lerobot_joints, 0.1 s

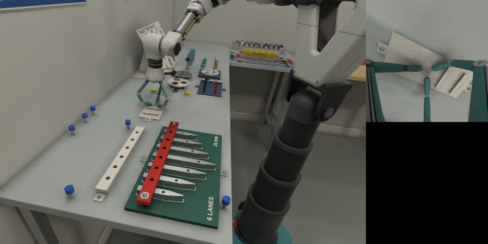R joints 53 83 -90 120 65 -61 -15, 373 -447 -14, 0 0 -100, 52 85 0, 29, tips 0 -21 168, 18 10 167, -18 11 167. Torso joints 472. Base. Camera 552 404 473, -30 -79 -54, -95 31 7
{"j1.pos": 52.9, "j2.pos": 83.0, "j3.pos": -90.1, "j4.pos": 119.7, "j5.pos": 65.1, "j6.pos": -61.0, "j7.pos": -15.0, "grip.pos": 17, "thumb_x.pos": 0.0, "thumb_y.pos": -20.7, "thumb_z.pos": 167.7, "index_x.pos": 18.3, "index_y.pos": 10.0, "index_z.pos": 167.5, "middle_x.pos": -18.0, "middle_y.pos": 10.5, "middle_z.pos": 167.5, "t1.pos": 472.0, "forward.pos": 0.0, "left.pos": 0.0, "turn_left.pos": 0.0}

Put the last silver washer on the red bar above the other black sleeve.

{"j1.pos": 52.9, "j2.pos": 83.0, "j3.pos": -90.1, "j4.pos": 119.7, "j5.pos": 65.1, "j6.pos": -60.9, "j7.pos": -15.0, "grip.pos": 11, "thumb_x.pos": 0.0, "thumb_y.pos": -15.9, "thumb_z.pos": 167.7, "index_x.pos": 14.4, "index_y.pos": 8.0, "index_z.pos": 167.4, "middle_x.pos": -14.1, "middle_y.pos": 8.1, "middle_z.pos": 167.5, "t1.pos": 472.0, "forward.pos": 0.0, "left.pos": 0.0, "turn_left.pos": 0.0}
